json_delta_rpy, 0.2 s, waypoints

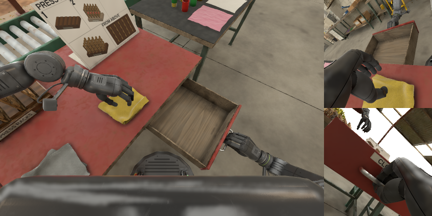R 236 -311 688, 50 65 -58, 29 50 82, 0, tips 14 46 120, 19 53 124, 3 48 122, -12 51 120, -29 57 110. L 332 151 905, 1 -17 -98, -5 98 -17, 39, tips 15 -20 124, 21 -74 125, 4 -74 125, -13 -74 122, -27 -76 109. Base. Head 0 57. Camera 103 0 1307, 46 0 -89, 0 -100 0

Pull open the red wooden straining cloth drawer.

{"right": {"position": {"x": 0.0, "y": -1.3, "z": 1.4}, "rotation": {"roll": 0.3, "pitch": 0.3, "yaw": -0.3}, "thumb": {"thumb_x": -1.0, "thumb_y": -5.0, "thumb_z": -1.0}, "index": {"index_x": 2.0, "index_y": 5.0, "index_z": 2.0}, "middle": {"middle_x": -1.0, "middle_y": 2.0, "middle_z": 1.0}, "ring": {"ring_x": 0.0, "ring_y": 1.0, "ring_z": 0.0}, "little": {"little_x": 0.0, "little_y": 1.0, "little_z": 0.0}}, "left": {"position": {"x": 0.0, "y": -0.2, "z": 0.0}, "rotation": {"roll": -0.1, "pitch": 0.1, "yaw": 0.0}, "thumb": {"thumb_x": 0.0, "thumb_y": 0.6, "thumb_z": 0.0}, "index": {"index_x": -0.2, "index_y": -0.2, "index_z": 0.0}, "middle": {"middle_x": -0.4, "middle_y": 0.1, "middle_z": 0.1}, "ring": {"ring_x": 0.0, "ring_y": -0.2, "ring_z": 0.0}, "little": {"little_x": 0.1, "little_y": -0.1, "little_z": 0.0}}, "head": {"pan": 0.1, "tilt": 0.0}}
